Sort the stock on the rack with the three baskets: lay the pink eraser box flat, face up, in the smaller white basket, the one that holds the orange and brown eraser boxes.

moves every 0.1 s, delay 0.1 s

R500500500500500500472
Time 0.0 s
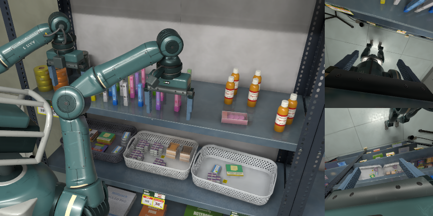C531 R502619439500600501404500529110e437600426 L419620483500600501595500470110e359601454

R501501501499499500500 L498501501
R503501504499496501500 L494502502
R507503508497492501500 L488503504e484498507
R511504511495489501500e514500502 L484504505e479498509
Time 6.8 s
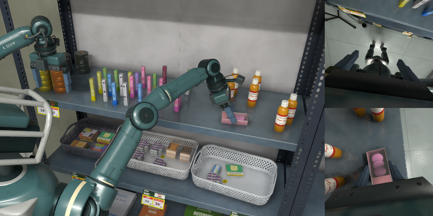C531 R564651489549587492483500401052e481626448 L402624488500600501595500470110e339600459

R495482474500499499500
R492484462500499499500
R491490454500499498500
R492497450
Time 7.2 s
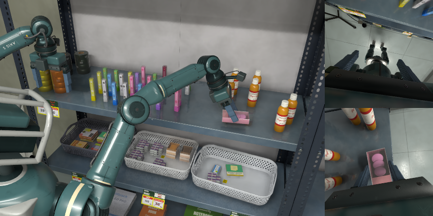C531 R562644479550586492484500401052e473617444 L402624488500600501595500470110e339600459

R494504449499499499500
R498513451499500500500
R501522455500501501500e490487483
R505530464500502502500e500493488
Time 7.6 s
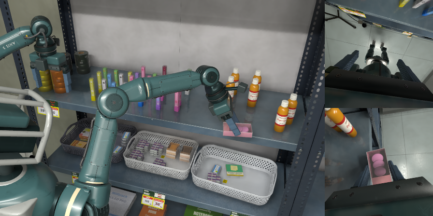C531 R560646458552585493485501401052e461607436 L402624488500600501595500470110e339600459

R508536474500503502500e507499495
R508535483
R507530490500502501500
R504521493
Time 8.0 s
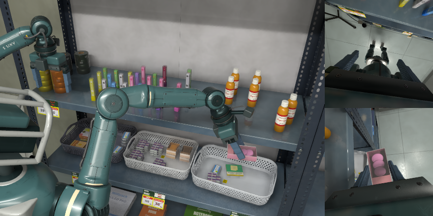C531 R563660446550586492482501402052e463605433 L402624488500600501595500470110e339600459

R502514495
R501507498
hold
hold
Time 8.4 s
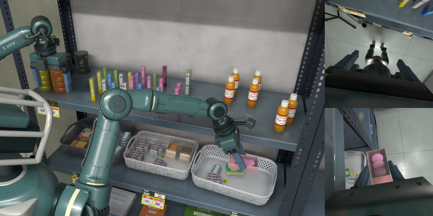C531 R564667444549586491481500402052e465606434 L402624488500600501595500470110e339600459

hold
L500501500
R500502500 L500503500
R500507500e500507499 L500507500e500507500
R500513500e500513498 L500513500e501514499
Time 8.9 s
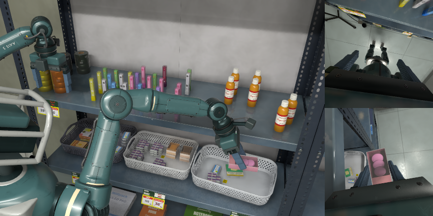C531 R564667444549586491481501402052e465606434 L402625488500600501595500470110e338600460

R500518500e500519499 L500518500e501520499
R500521500e500521500 L500522500e500521500
R500526500e500523501 L500526500e498523501
R500527500e501523501 L500527500e498522501
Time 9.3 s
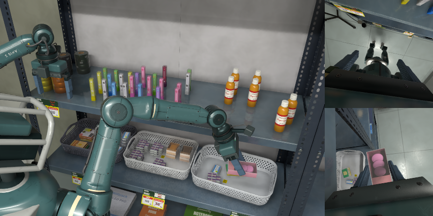C531 R564674444549587491481501402052e465614434 L402632488500600501595500470110e338607459

R500524500e500522501 L500524500e499522501
R500521500e500521500 L500521500e500521500
R500520500e500521500 L499520500e500521500
R500521500e500521500 L499521500e500521500
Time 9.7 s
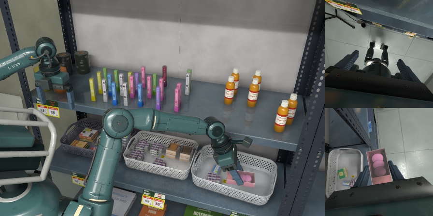C531 R564685444549586491481500402052e465623434 L402642488500600501595500470110e338616460

R500521500e500521500 L500521500e500521500
R500521500e500521500 L500521500e500521500
R500520500e500521500 L500520500e501521500
R499521500e500521500 L500521500e500522500
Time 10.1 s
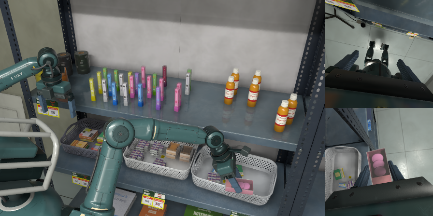C531 R564694444549586491481500402052e465632434 L402651488500600501595500470110e338625460

R500522500e500521500 L500522500e500522500
R500520500e500521500 L500521500e501521500
R500520500e500521500 L500520500e501521500
R500521500e500521500 L500521500e500521500
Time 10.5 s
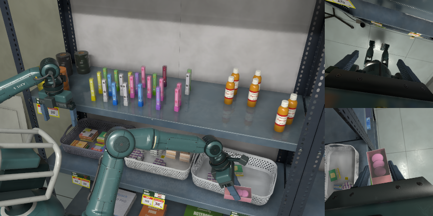C531 R564703444549586491481500402052e465641434 L402660488500600501595500470110e338634460

R500521500e500521500 L500521500e500521500
R500521500e500521500 L500521500e500521500
R500520500e500521500 L500521500e500521500
R500520500e500521500 L500521500e500521500
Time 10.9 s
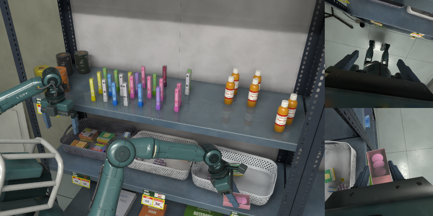C531 R564712444549586491481501402052e465650434 L402669488500600501595500470110e338643460

R500520500e500521500 L500520500e501521500
R500517500e499521499 L500517500e502521499
R500512500e499518498 L500512500e504518499
R500506500e499510499 L500506500e502510499
